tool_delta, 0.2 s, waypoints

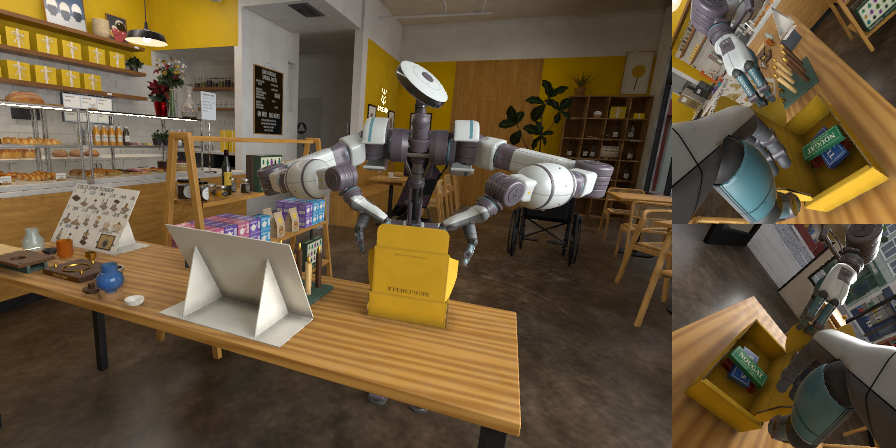R 127 332 1206, -6 95 -30, 95 -4 -30, 33, tips 22 30 153, 30 84 155, 6 83 155. L 365 333 1137, -10 95 -28, 98 4 -21, 36, tips 22 -28 153, 30 -84 155, 6 -84 155. Base. Camera 530, 1 21 98, 100 -4 0

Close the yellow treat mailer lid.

R494490484496511515502t500501500i500501500m500501500 L494512484505510484499t500497500i500499500m500499500 B500500500
